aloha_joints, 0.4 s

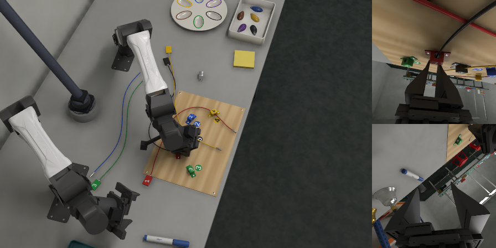R joints -37 -26 133 43 47 -8, 302 -344 132, 71 32 -63, 7 86 51, 75. L joints 55 42 72 46 121 56, 391 -80 19, 59 6 -81, -10 99 0, 19. Camera 578 -748 1340, -14 50 -86, 97 25 -1
[0.968, 0.739, 1.263, 0.801, 2.116, 0.976, 0.25, -0.648, -0.461, 2.322, 0.750, 0.822, -0.136, 1.00]

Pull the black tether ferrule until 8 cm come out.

[0.967, 0.745, 1.256, 0.802, 2.118, 0.977, 0.00, -0.648, -0.461, 2.322, 0.750, 0.822, -0.136, 1.00]
